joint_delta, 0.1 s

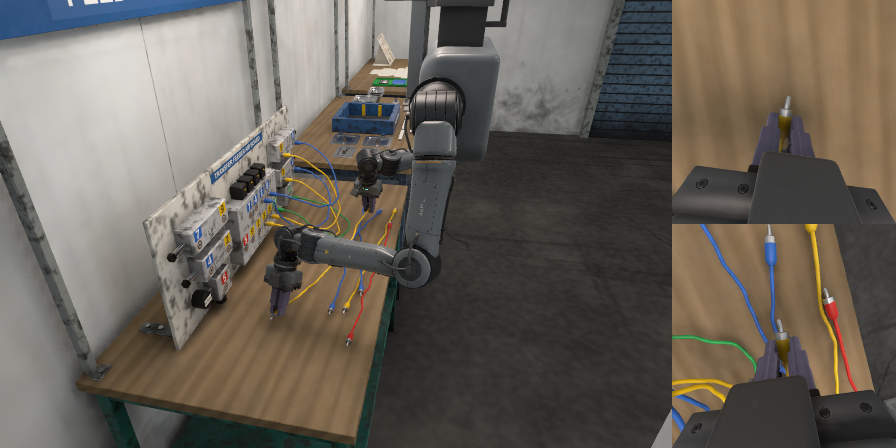R joints -21 27 -27 126 16 -103 119, 257 -239 85, -3 -21 -98, -98 18 -1, 14. L joints -4 24 -16 100 -3 -90 93, 420 342 47, 12 35 -93, 95 -31 1, 14. Torso joints 594. Base. Camera 32 1247 871, 20 -85 -49, -97 -22 -2

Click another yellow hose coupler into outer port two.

R526521483552482449506486 L502491528568495426471486 B500500500
